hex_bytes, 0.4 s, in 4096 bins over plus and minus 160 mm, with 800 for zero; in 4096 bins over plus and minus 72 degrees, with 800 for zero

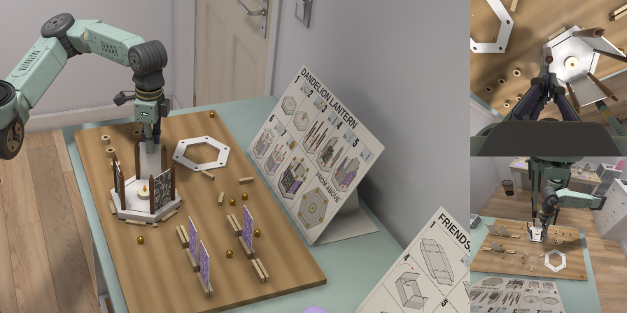R -165 905 1298, 0 100 0, -15 0 -99, 1. Base. Camera 1054, 3 58 81, 100 -5 0

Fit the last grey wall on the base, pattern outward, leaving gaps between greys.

8028008A8800800800FFF800800800
